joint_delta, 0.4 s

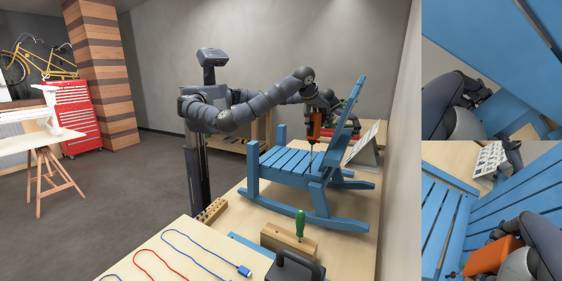R joints 81 21 -48 65 85 -90 -33, 638 -89 439, 0 -1 -100, 29 96 -1, 36, tips 14 20 124, 21 71 125, 4 72 125, -12 71 122, -27 68 109. L joints 82 35 -75 67 62 -62 28, 738 236 329, 4 0 -100, -99 10 -4, 44, tips 16 -17 124, 21 -76 126, 3 -75 125, -13 -74 122, -28 -86 110. Torso joints 721. Base. Camera 825 -990 664, -60 74 -30, 79 61 -7

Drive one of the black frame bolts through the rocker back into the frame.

R493504500510498504501485t501529491i500483496m501492498r501495499l500500500 L501505501513498501503485t500455484i500528491m500511497r501507498l500499499 B500500500
